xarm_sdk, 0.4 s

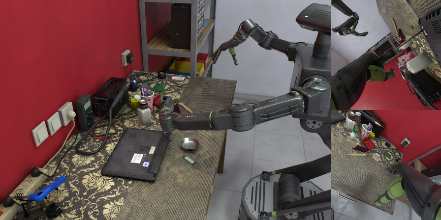R 439 -226 219, 0 0 -100, 100 0 0, 96, tips 15 -12 123, 21 106 124, 4 106 125, -13 107 122, -28 104 102. L 705 194 155, 87 -49 -7, 50 87 3, 0, tips 34 -44 120, 21 -42 64, 5 -40 64, -10 -37 60, -22 -37 55. Camera 285 1382 880, 26 -82 -52, -96 -29 -2
right.set_servo_cartesian([439.0, -225.7, 219.1, -179.9, 0.1, 90.0])
right.set_gripper_position(850)
right.move_thumb(15.0, -12.0, 123.1)
right.move_index(21.1, 105.7, 124.2)
right.move_middle(4.0, 106.3, 125.3)
right.move_ring(-12.5, 106.7, 121.6)
right.move_little(-28.1, 104.4, 102.2)
left.set_servo_cartesian([704.6, 193.9, 154.7, 158.4, 85.5, 128.6])
left.set_gripper_position(0)
left.move_thumb(34.4, -43.7, 119.7)
left.move_index(20.8, -41.8, 64.3)
left.move_middle(5.4, -40.0, 64.3)
left.move_ring(-10.1, -36.8, 59.9)
left.move_little(-22.5, -37.0, 55.3)

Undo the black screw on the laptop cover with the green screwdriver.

right.set_servo_cartesian([439.1, -225.8, 219.0, -179.9, 0.1, 90.0])
left.set_servo_cartesian([708.0, 200.4, 149.7, 153.3, 85.3, 129.6])
left.move_thumb(34.4, -44.5, 119.5)
left.move_index(21.1, -43.6, 60.8)
left.move_middle(5.4, -39.9, 63.5)
left.move_ring(-10.2, -39.0, 55.1)
left.move_little(-21.3, -38.7, 52.7)
